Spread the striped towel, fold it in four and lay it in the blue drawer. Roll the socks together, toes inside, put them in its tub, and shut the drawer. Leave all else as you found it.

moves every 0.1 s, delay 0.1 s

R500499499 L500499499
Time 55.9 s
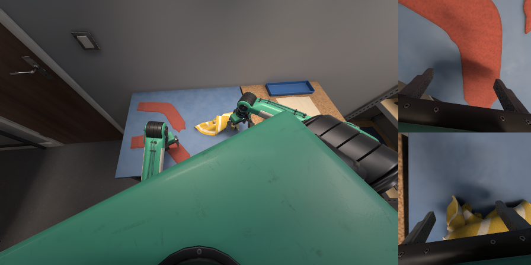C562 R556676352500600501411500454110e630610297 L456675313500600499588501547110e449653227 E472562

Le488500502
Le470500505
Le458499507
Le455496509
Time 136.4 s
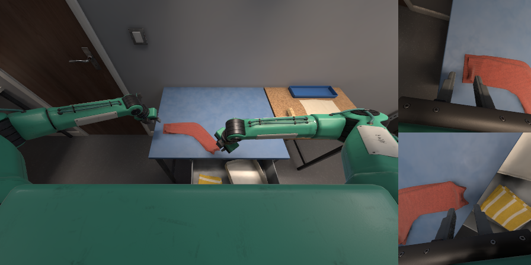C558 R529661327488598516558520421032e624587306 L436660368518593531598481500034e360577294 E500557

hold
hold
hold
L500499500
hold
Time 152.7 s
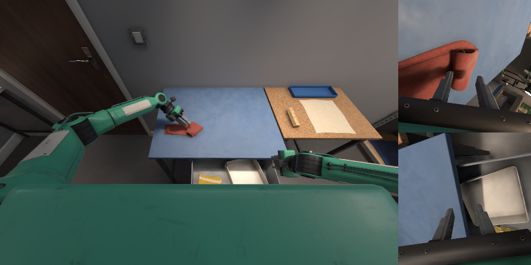C558 R596665308500592539500539408038e662565244 L482668369561577480573436476049e391596314 E500557

L522494492510501533506e533459533
L522494492511500533500e545461534
L521493492511500533507
L520492492511500533500
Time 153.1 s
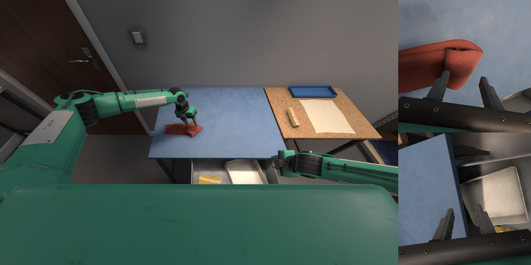C558 R596666308500592539500539408038e661565244 L490666366524597492592475470055e402583324 E500557

L520490492511500531500
L513493494507500521500
hold
hold
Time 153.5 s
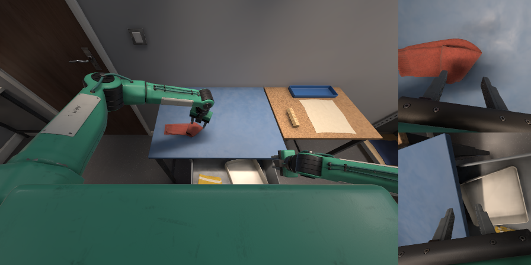C558 R595666308499592539500539408038e660565244 L497663364481598506593520469062e426574332 E500557

hold
hold
hold
L501499499
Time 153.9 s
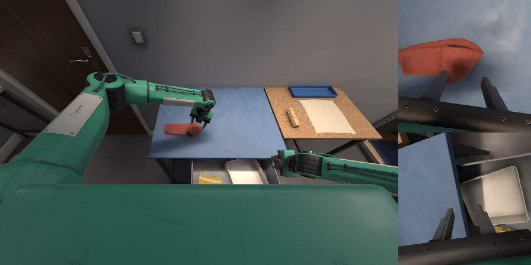C558 R596665308500592539500539408038e661565244 L498663364481598506593520469062e426574332 E500557

hold
hold
L499499499
hold
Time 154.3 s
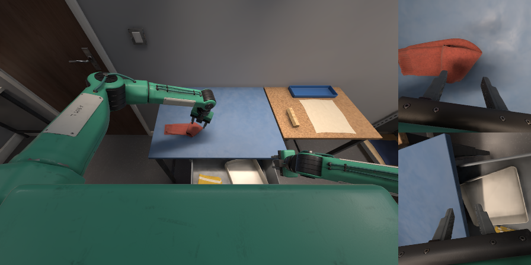C558 R596665308500592539500539408038e661565244 L498663364481598506593520469062e426574332 E500557

hold
L495508499501513501500e500499500
L491517498502527502500e498499500
L489521497502533502500
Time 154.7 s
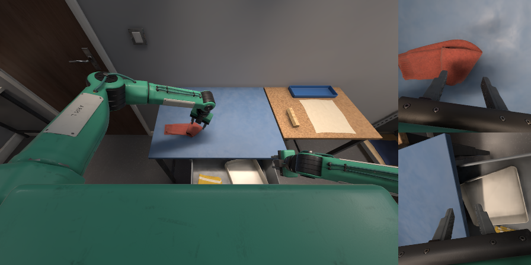C558 R596666308499592539500539408038e661565244 L496667363481598511585522452062e426574332 E500557

L490520498502530502500
L493520498501519501500
L497520499500507500500
L499520499
